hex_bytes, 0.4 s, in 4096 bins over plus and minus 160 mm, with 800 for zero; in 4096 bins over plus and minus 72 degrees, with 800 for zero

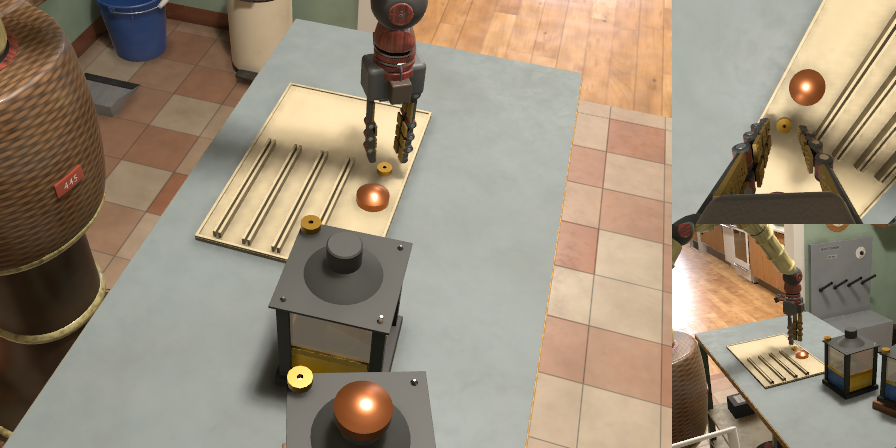R 103 814 958, 1 100 0, -97 1 -24, 39. Base. Camera 881, 2 72 69, 100 -2 0

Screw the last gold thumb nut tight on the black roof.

8097FE96380480B795B4B800800800
